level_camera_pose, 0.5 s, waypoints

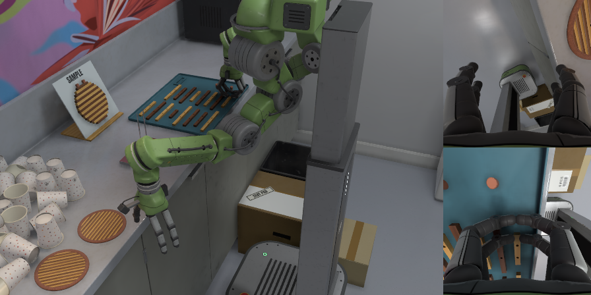R 17 932 1763, 0 100 0, 92 0 -40, 0, tips 18 -8 130, 18 5 130, -18 11 130, -18 -12 130. L -206 897 930, 0 100 0, -60 0 80, 126, tips 18 74 147, 18 -74 147, -18 -74 147, -18 74 147. Base. Camera 940, -2 56 83, 100 3 0
R504733691500600500592500460000t500500500i500500500m500500500r500500500 L449724482500600500440500580126t500500500i500500500m500500500r500500500 B500500500

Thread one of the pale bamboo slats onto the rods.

R499724688t500502499i500496498m500497498r500503498
